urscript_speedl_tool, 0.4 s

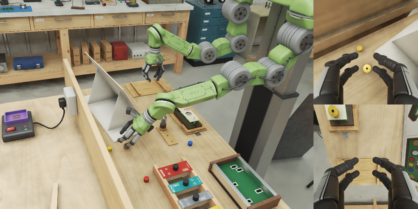R 34 711 1364, 0 100 0, -91 0 -42, 33, tips 18 -24 147, 18 24 147, -18 24 146, -18 -24 147. L -75 777 916, -61 79 5, 9 0 100, 35, tips 18 25 147, 18 -25 147, -18 -25 147, -18 26 147. Base. Camera 837, 4 54 84, 100 -8 0

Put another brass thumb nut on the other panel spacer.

speedl(in_tool([0.000, 0.000, 0.000, 0.00, 0.00, 0.00]), a=5) # right
rq_move(189) # right
set_thumb([0.000, 0.000, 0.000]) # right
set_index([0.000, 0.000, 0.000]) # right
set_middle([0.000, 0.000, 0.000]) # right
set_ring([0.000, 0.000, 0.000]) # right
speedl(in_tool([-0.049, 0.014, 0.066, 0.01, 0.00, -0.02]), a=5) # left
rq_move(186) # left
set_thumb([0.000, 0.000, 0.000]) # left
set_index([0.000, 0.000, 0.000]) # left
set_middle([0.000, 0.000, 0.000]) # left
set_ring([0.000, 0.000, 0.000]) # left
set_base([0.000, 0.000, 0.000])
